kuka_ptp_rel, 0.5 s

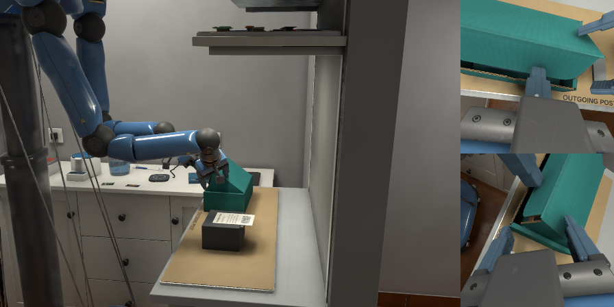R joints 1 13 83 41 -90 -115, 541 -78 134, 10 65 -75, 87 31 38, 77. L joints -32 -4 100 -17 -53 24, 518 7 123, 69 -15 -70, -21 -98 0, 0. Torso joints 845. Base. Camera 522 -1387 562, 5 97 -25, 100 -6 0

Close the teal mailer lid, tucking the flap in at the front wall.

R: PTP_REL {A1 -2.30, A2 0.39, A3 -0.94, A4 -6.33, A5 -1.16, A6 -3.14}
R: GRIP(76.5)
L: PTP_REL {A1 -0.91, A2 -1.66, A3 -2.02, A4 -1.64, A5 3.22, A6 2.53}
